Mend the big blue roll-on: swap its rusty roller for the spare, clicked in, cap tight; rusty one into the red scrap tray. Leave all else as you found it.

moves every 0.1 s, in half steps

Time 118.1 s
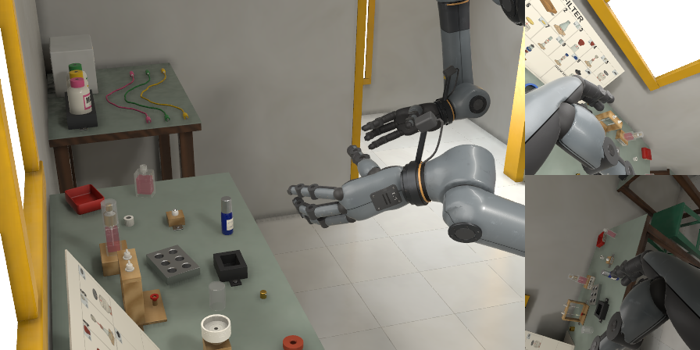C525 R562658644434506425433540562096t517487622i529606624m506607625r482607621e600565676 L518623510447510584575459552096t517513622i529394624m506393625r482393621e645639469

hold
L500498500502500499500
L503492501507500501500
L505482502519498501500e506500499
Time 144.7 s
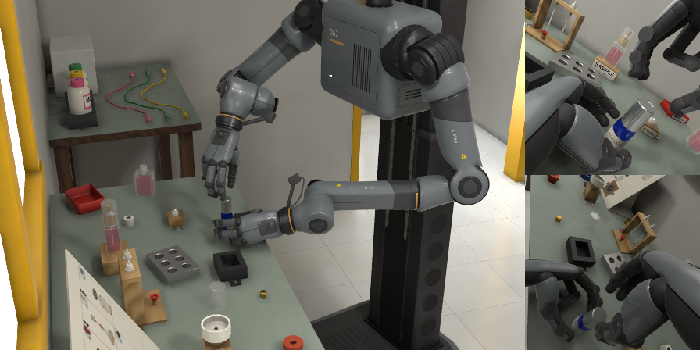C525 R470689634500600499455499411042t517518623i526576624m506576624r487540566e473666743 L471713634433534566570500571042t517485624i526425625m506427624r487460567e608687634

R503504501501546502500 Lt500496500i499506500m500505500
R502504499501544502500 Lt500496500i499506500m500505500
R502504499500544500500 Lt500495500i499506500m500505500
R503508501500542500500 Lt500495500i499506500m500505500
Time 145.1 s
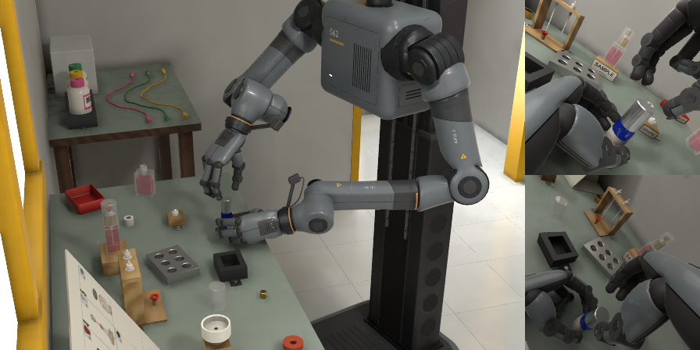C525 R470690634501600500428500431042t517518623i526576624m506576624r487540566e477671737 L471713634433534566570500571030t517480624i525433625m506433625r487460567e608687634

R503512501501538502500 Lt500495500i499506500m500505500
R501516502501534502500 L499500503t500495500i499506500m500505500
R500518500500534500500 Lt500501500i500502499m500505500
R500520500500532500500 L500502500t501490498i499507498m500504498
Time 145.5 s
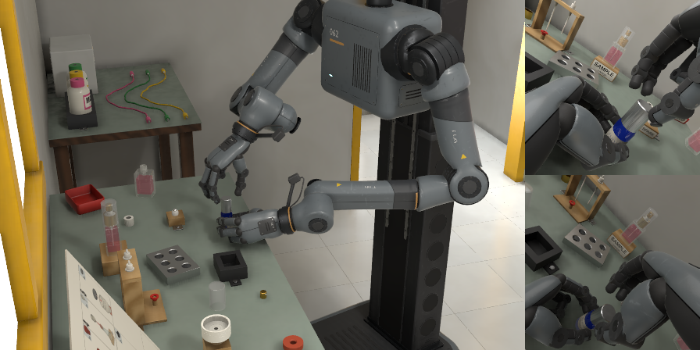C525 R470693634501600500411500454042t517518623i526576624m506576624r487540566e482674732 L471713634433534566570500571024t517478624i525437625m506438625r487460567e608687634

R500518500501530502500e512506480 L500504500t503471491i499515494m500511494r500500498
R500516500501528502500 L500504500t505456481i498522491m500517490r500500497
R500512500500522500500 L500504500t506453477i498525489m500520489r500500497
R500510500500516500500 L502506499t506453477i498526489r500500497
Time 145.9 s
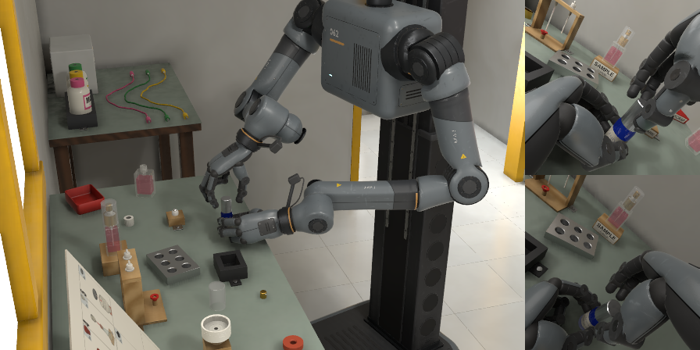C525 R470697634500600500404500473042t517518623i526576624m506576624r487540566e485676728 L471713634433534566570500571020t517475623i525438625m506439624r487460564e608687634

R502506499500508500500 Lm500520489r500500497
Lm500521489r500500497
R499500498 Li498527488r500500497
hold
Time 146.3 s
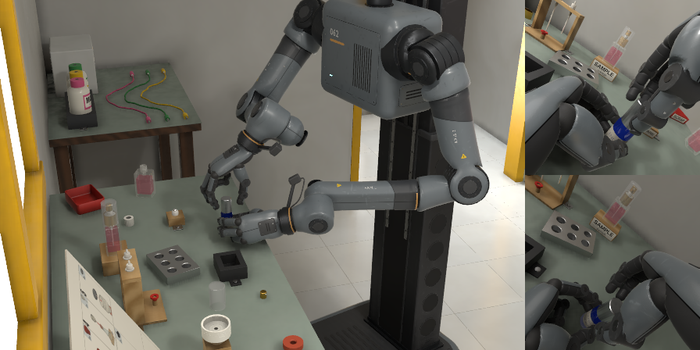C525 R471698634500600500403500477042t517518623i526576624m506576624r487540566e486676727 L471713634433533566570501571020t517475623i525438625m506439624r487460560e608687634

Lr500499498
hold
Rt500504500i500496500m500495500
R500500500500502500500 Lr500499498
Rt500504500i500496500m500495500
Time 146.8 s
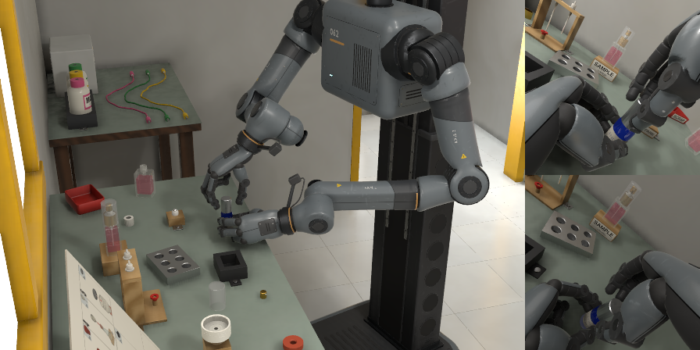C525 R471698634500600500403500477038t517519624i526574624m506573624r487540566e486676727 L471713634433534566570501571020t517475623i525438625m506439624r487459558e608687634

R500500500500500500500t500504500i500496500m500495500
R498500501t500504500i500496500m500495500
Rt500504500i500496500m500495500
Rt500504500i500496500m500495500
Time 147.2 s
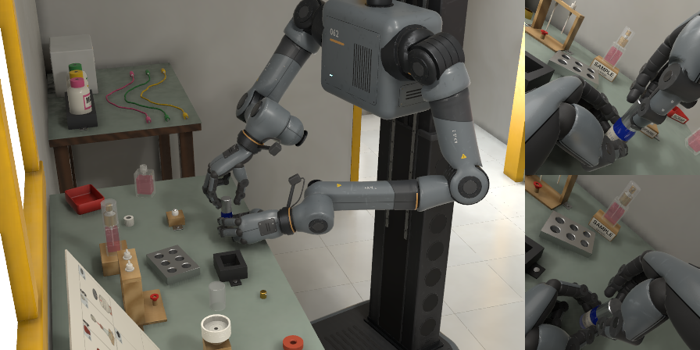C525 R471698634500600500403500477027t517525624i525568624m506567625r487540566e486676727 L471713634433534566570501571020t517475623i525438625m506439624r487458556e608687634

Rt500504500i500496500m500501500
Rt500504500i500496500
Rt500504500i500496500
Rt500504500i500496500
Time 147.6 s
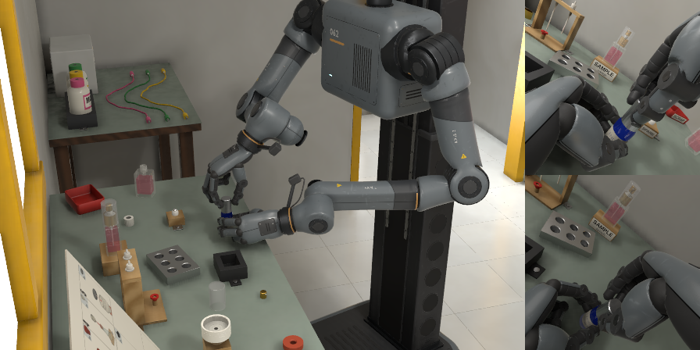C525 R471698634500600500403500477020t517529624i525564625m506568625r487540566e486676727 L471713634433533566570501571020t517475623i525438625m506439624r487458556e608687634

Rt500504500i500500501
Rt500504499i500498499m500497499
R499502498500494500500t501511497i500494498m500494498r500500498
R500502500500482500500r500500497
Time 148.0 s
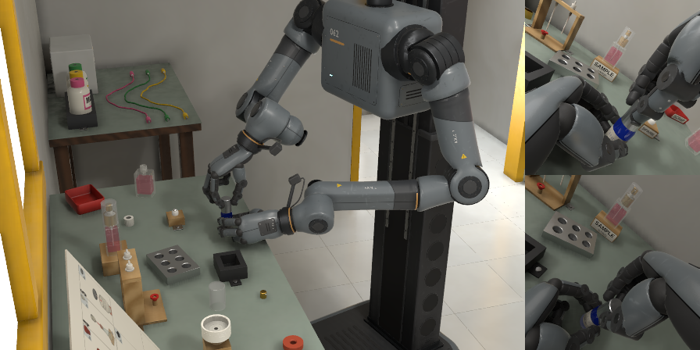C525 R471698634500600500403500475017t517531624i525562624m506567624r487540566e486676727 L471713634433533566570501571020t517475623i525438625m506439624r487458556e608687634

R499500503500470500500t501513496i500494498m500494498r500500497
R499500503500462500500t501514495i499493498m500492498r500500497
R499500503502450499500t501517494i499492497m500491497r500500497
R501502502501436497500t501518493i499491497m500490496r500500497e465476553
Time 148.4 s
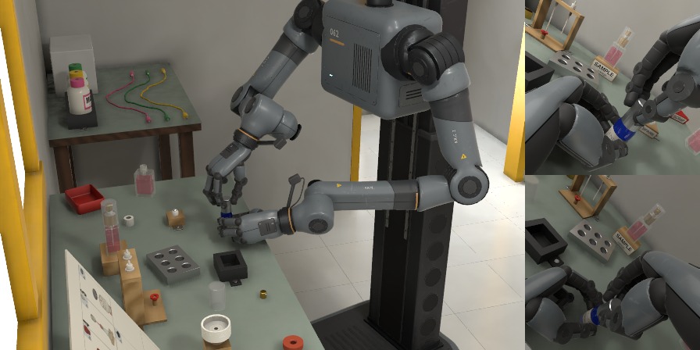C525 R471698634500600500414500449014t519533623i525561624m506566624r487540562e482674735 L471713634433533566570501571020t517475623i525438625m506439624r487458556e608687634

R499502503499420498500t500520492i499489496m500490496r500500497
R498502505499406498500t499520492m500489496
R499502507501396497500t498520492m500487495r500501498
R497502506501392497500t498518493i500496499m500486494r500501498
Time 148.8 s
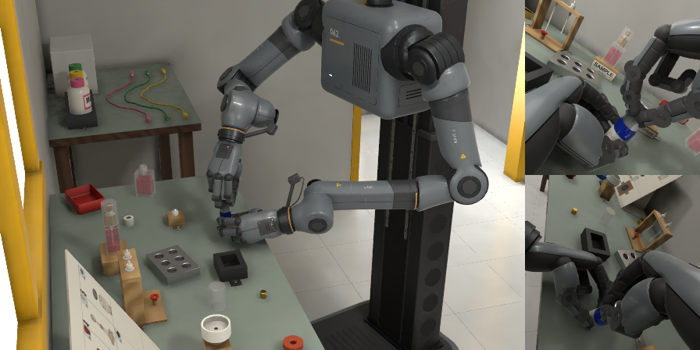C525 R472698635500600500476500403003t520540621i524553621m506566624r487541558e472665747 L471713635433534566570501571020t517475623i525438625m506439624r487458556e607687634

R494500506501394497500t500516493i500497499m500487495
R492500507501392497500
R489500506501392497500t500515494i500495499m500490497r500501499
R489500504500394496500m500490497
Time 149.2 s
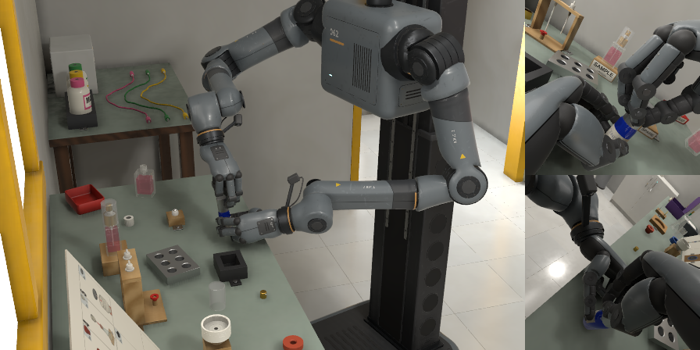C525 R471698637499600500553501415000t521546619i524556623m506560622r487542557e462651746 L470713635433534566570501572019t519474623i525437626m506439624r487458556e607687635

R488498502500392496500i499492497
R489498501501392497500t499512495i499490497m500491497r500501500
R488496500501394497500t500512495 Lt503456478i498530486r500499500
R488496500501394497500i499488496
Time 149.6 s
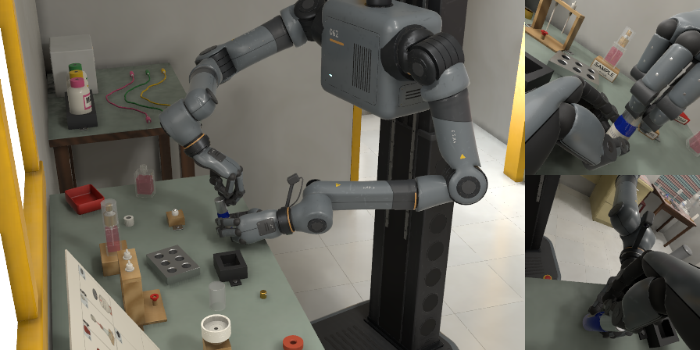C525 R470698637500600499598500479000t520548619i524558624m506555621r486543556e460645728 L470713634432534566570500572019t520473623i525435626m506439624r486457556e607687635

R489496497501392497500t500512494i499487495m500494498
R490496494502392499500e521464393 L505506502t500457479
R491496496502418499500t500512494i499486495e516460421
R494496497502460499500e508472461 L503506505
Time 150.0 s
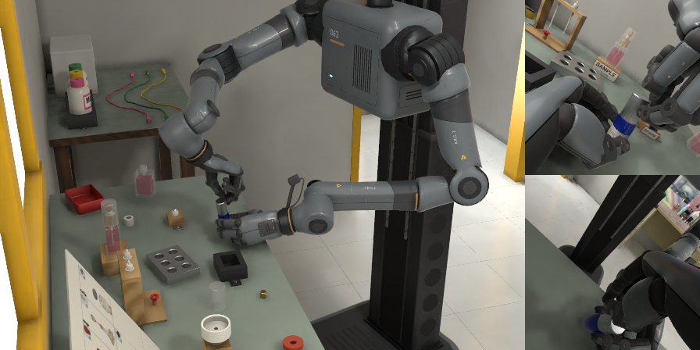C525 R469697636501600499591499541000t519549619i524558624m506552621r486543556e463638709 L471713633432534566570500572019t521472623i525434626m506439625r486457556e608687634

R495498498501488502500t498490505i500499501m500506504r500497510
Rt498493504i500496500
Rt498494504i499494500 Lt498458479i497533485
R498502496t498481503i500503499m500505501
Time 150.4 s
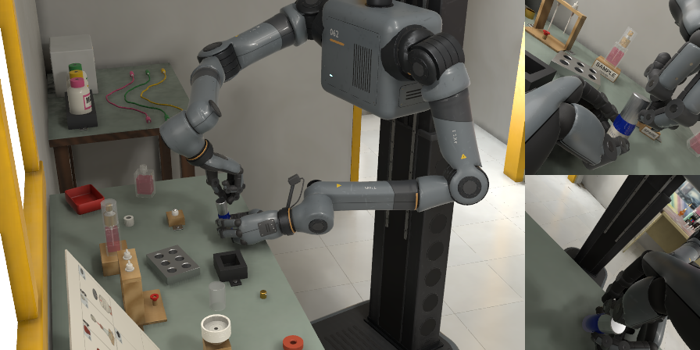C525 R469697637500600500589500546000t519548621i524558626m506558625r487540566e463637707 L471713633432534566570500572019t520472623i525434626m506439625r486457556e608687634

R498502496500502500500t497471502i501511500m500510500
Rt497463501i501515500m500513500
R496502497500500500500t496467499i501510499
Rt499489500 Li498528486
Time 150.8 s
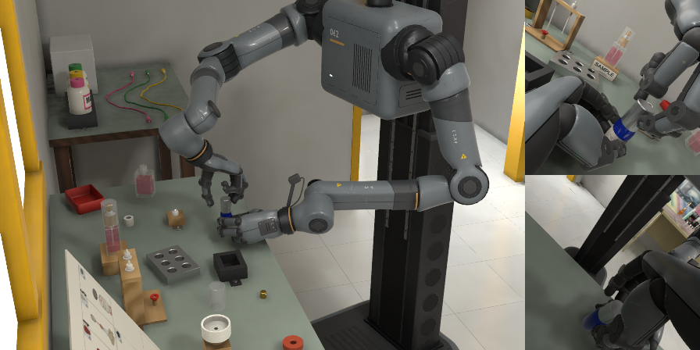C525 R468697637500600499589500546040t516514623i526571626m506571625r487540566e463637707 L471713634433533566570500572019t515474623i525438625m506438625r486457556e608687634

Rt500505501
R501500497t501511501
hold
R499500498500502500500t500505500
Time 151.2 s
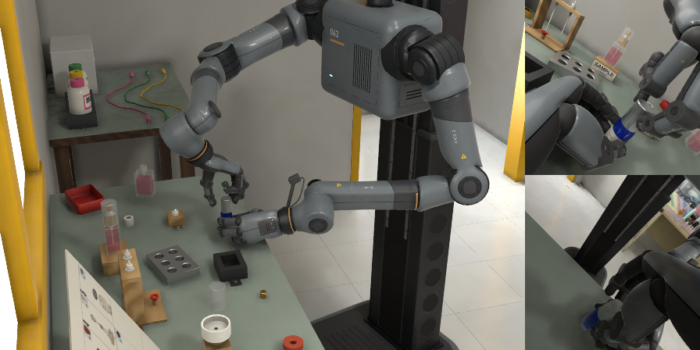C525 R469697636500600500589500546035t517520623i526572624m506572625r487540566e463637707 L471713634433534566570500571019t515474623i525438625m506438625r486457556e608687634

R498500501500504500500t500502500
R498502501500514500500 Lt505455478i498527487
R501502502500530500500
R502502504500556500500
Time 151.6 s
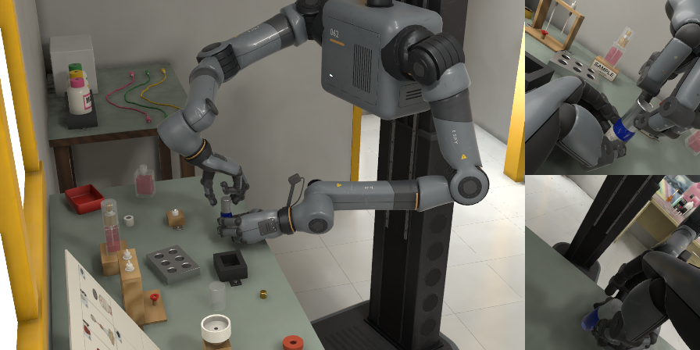C525 R469697636500600500594500535034t517522624i526572624m506572625r487540566e462638710 L471713634433533566570500571019t515474623i525438625m506438625r486457556e608687634

R502502504500582500500e478516576
R504502503501600502500
R504502503499606503500
R504502503498606501500e489510606 Lt506455478
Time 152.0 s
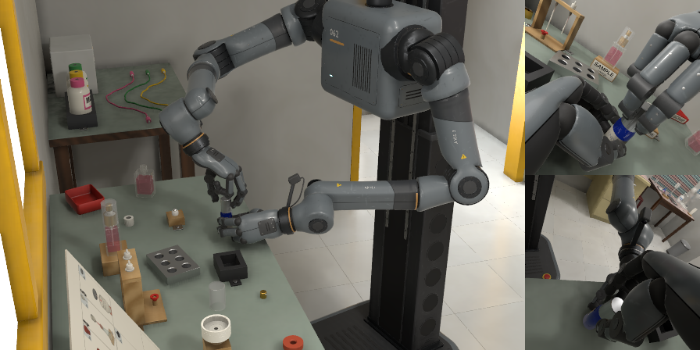C525 R469697637499600500594501466034t517522623i526572624m506572625r487540566e458642729 L471713634433534566570500571019t515474623i525438625m506438625r486457556e608687634

R504502500498606501500
R504502498498604501500
R504502495498602501500e518532567
R503500494498600501500e529554550
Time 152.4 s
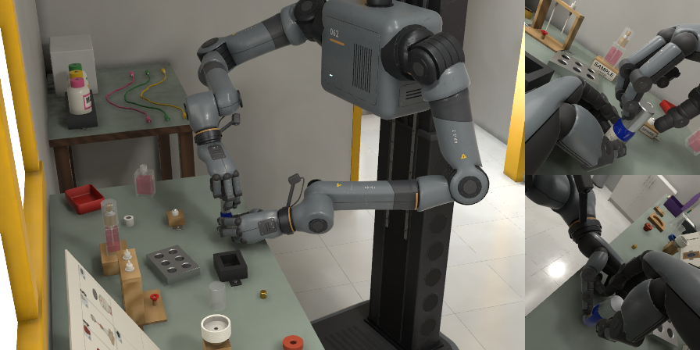C525 R470698637500600501534501406034t517522623i526572624m506572625r487540566e459645747 L471713634433534566570500571019t515474623i525438625m506438625r486457556e608687634

R503500494497602504500
R502500492497602504500
R501498493497604504500
R498498492499606503500
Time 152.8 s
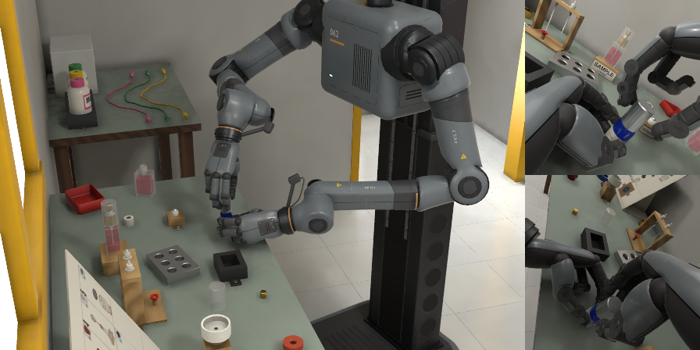C525 R471697636501600500469500405034t517522623i526572624m506572625r487540566e467658749 L471713634433534566570500571019t515474623i525438625m506438625r486457556e608687634

R496500493499608503500 Lt507455478
R495500496499608503500e537546425
R495498496500608504500
R495498496502590504500e535524417
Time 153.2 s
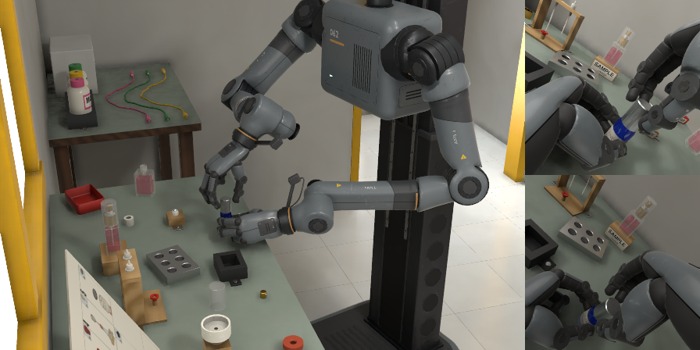C525 R470697635501600499410501457034t517522623i526572624m506572625r487540566e476669734 L471713634433534566570500571019t516474623i525438625m506439625r486457556e608687634

R499500498502548504500
R500500500501514502500
hold
hold
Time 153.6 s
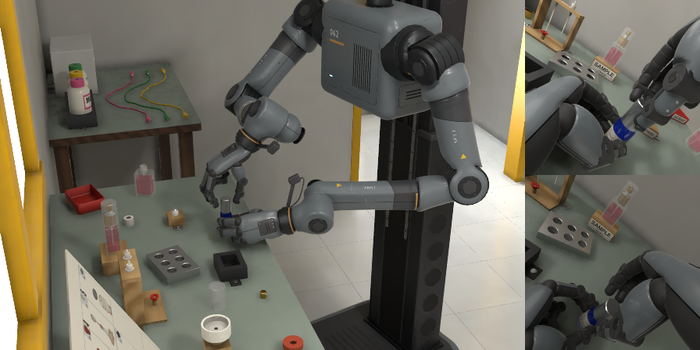C525 R470697635500600499403500477034t517522623i526572624m506572625r487540566e478671728 L471713634433534566570500571019t516474623i525438625m506439625r486457556e608687634

Rt500504500i500496500m500495500
hold
Rt500504500i500496500m500494500
Rt500504500i500496500m500494500
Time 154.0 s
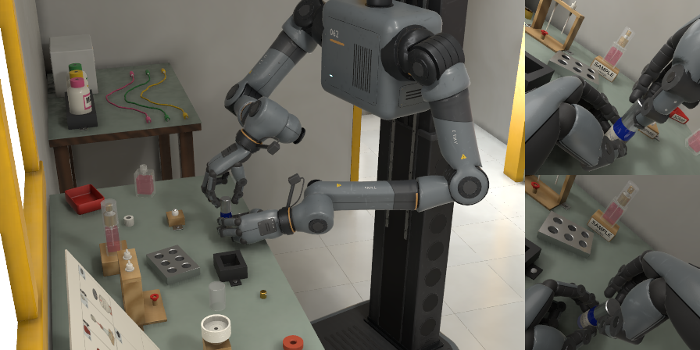C525 R470697635500600499403500477024t517526623i525567624m506566625r487540566e478671728 L471713634433534566570500571019t516474623i525438625m506439625r486457556e608687634

Rt500504500i500496500m500494500
Rt500504500i500496500m500494500
R499500498t500499500i500496500m500499499
Ri500496500m500500499
Ri500495500 Lt507455478i498528487
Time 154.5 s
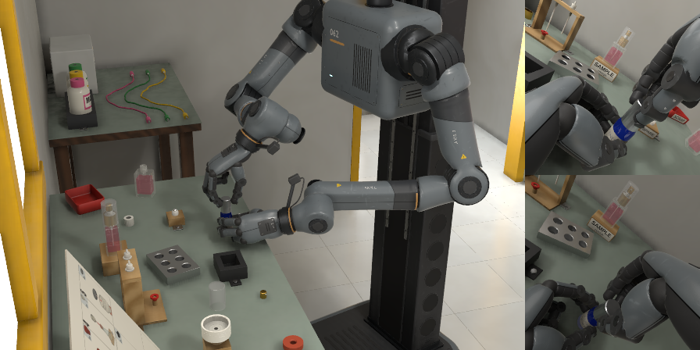C525 R470697634500600499403500477020t517526624i525562625m506563625r487540566e478671728 L471713634433534566570500571019t516474623i525438625m506439625r486457556e608687634

Rt501509498i500498499m500494498
R500502500500496500500t501515496i500496498m500492497r500500497
R502502499500482500500t501513497i500497498m500494498
R500500500500464500500t501513497i500495499m500493498r500500497
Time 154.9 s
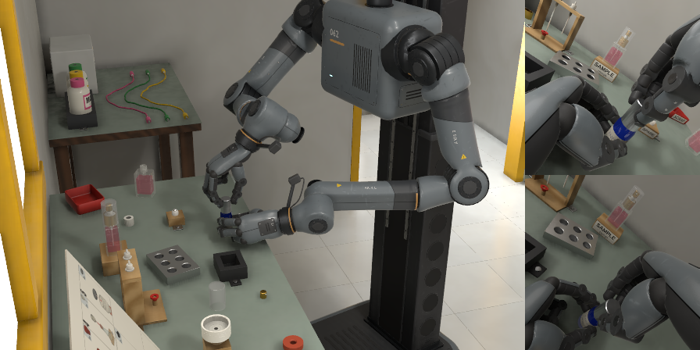C525 R470697634500600499404500472017t517529623i525562624m506562625r487540564e478670729 L471713634433534566570501571019t516474623i525438625m506439624r486457556e608687634

R500502500502442499500t501514496i499493498m500492497r500500497
R500502500501424497500t500516495i499492497m500491496r500500497
R501502502501414497500t499518495i499492498m500489496r500500497e460458569
R503502501499408498500t498519494i499492497m500489495r500500497
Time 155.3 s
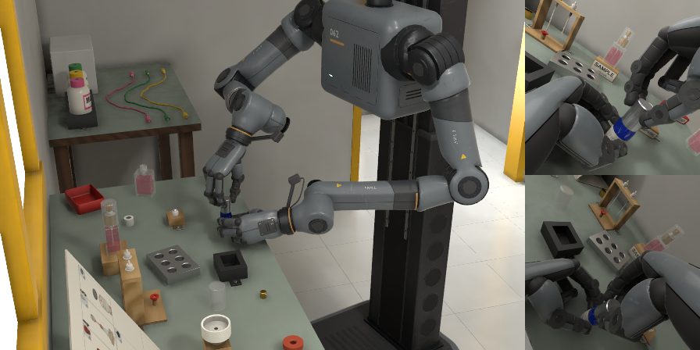C525 R470697634500600500431500427015t520530623i525561624m506562625r487540560e471664741 L471713634432534566570501572019t516474623i525438625m506439624r486457556e608687634

R503502501499402498500
R501504502501402497500m500488495r500501498
R499504503501404497500
R499504503500404496500
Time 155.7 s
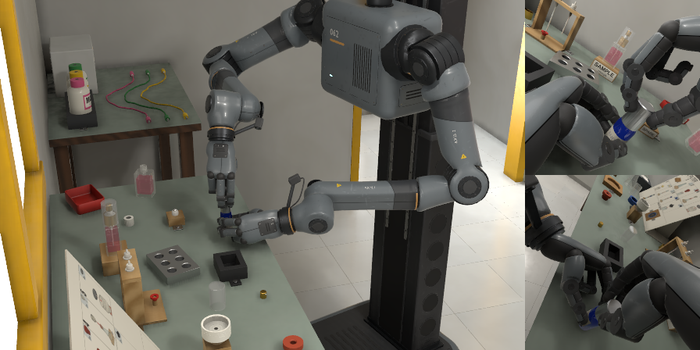C525 R471697635499600500507500400015t517530623i525560623m506563625r487541558e463651749 L471713634433534566570501571019t516474623i525438625m506439624r486457556e608687634

R499504503502402495500r500501499
R497504504503404496500
R499502503503404496500 L500506500
R499502503502402495500
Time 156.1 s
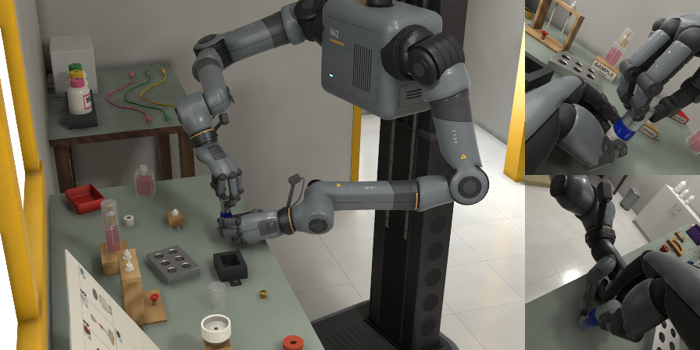C525 R471697636499600500564500423015t517530623i525560623m506563625r487542557e457641741 L471713634433534566570501571019t516474623i525438625m506439624r486457556e608687634

R498502501502402495500
R496502502501404497500
R496500502502402499500 Lt508455478
R498500501504404498500
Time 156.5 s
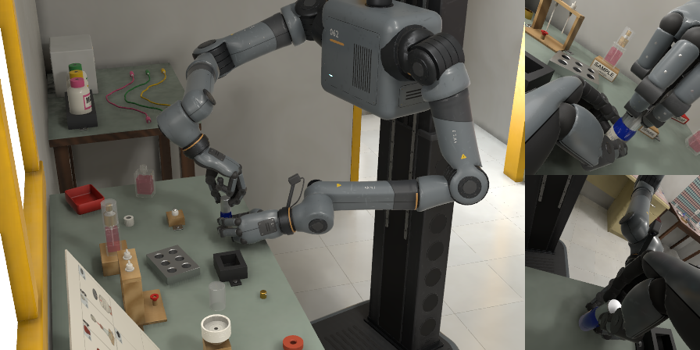C525 R470697636500600499600500495015t517530623i525560623m506563625r487542557e458640723 L471713634433534566570501571019t517474623i525438625m506439624r486457556e608687634

R497500499504404498500
R497500499502410499500
R498500501503444501500
R501500502503480501500
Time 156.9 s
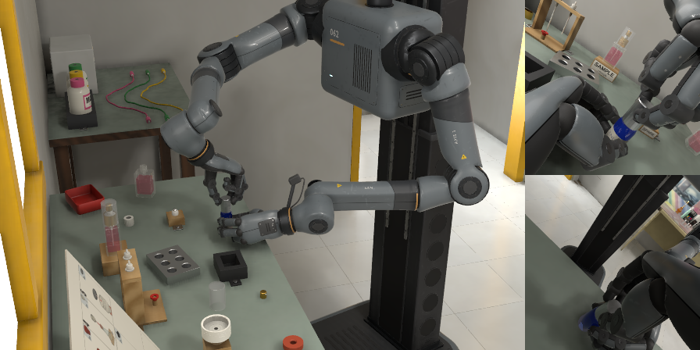C525 R470697636500600499589500545015t517530623i525560623m506563625r487542557e463637708 L471713634433534566570501571019t517474623i525438625m506439624r486457556e608687634

Rt499516495i500495499m500489496r500501499
Rt499514496i500496499m500490496
R500500500t500512497i500497499m500492497
Rt500504499i500499499m500497499r500500501
